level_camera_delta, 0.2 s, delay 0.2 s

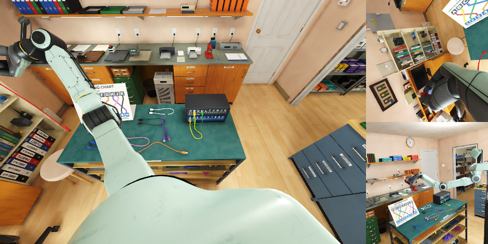R -730 185 421, -78 -36 -51, -52 83 22, 0, tips 21 44 148, 22 70 150, 8 54 76, -13 51 67. Base. Head -31 52. Camera 1676, 0 79 62, 100 0 0

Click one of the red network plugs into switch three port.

R505475494495497503500t500505499i501494499m500500501r500500501 B500500500
